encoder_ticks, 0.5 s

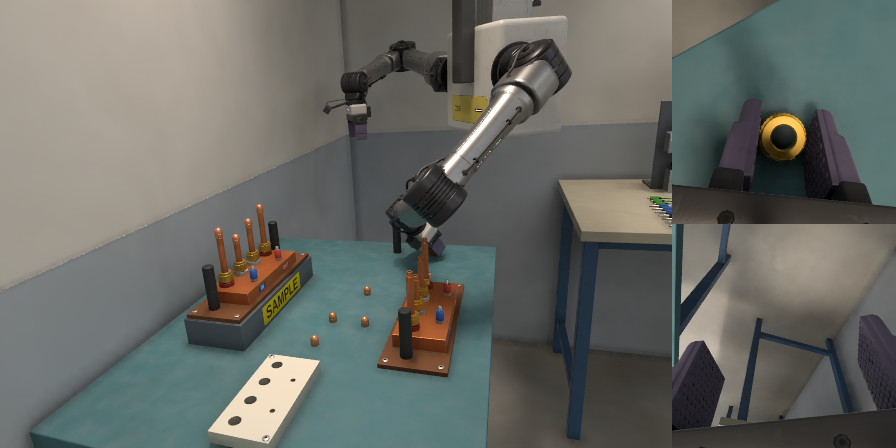R joints 5 102 -12 138 -87 76 -135, 308 -399 323, 0 0 -100, 0 -100 0, 94. L joints 54 20 -111 106 87 -58 102, 190 -8 23, -61 -22 -76, -34 94 0, 31. Torso joints 500. Base. Camera 675 1197 519, -16 -94 -30, -98 19 -8
2102,3214,1906,3614,1057,2910,516,94,2659,2272,787,3253,3040,1393,3204,31,500,0,0,2048

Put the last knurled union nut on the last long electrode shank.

2102,3214,1909,3613,1059,2911,516,94,2686,2278,790,3288,3053,1381,3219,0,499,0,0,2048
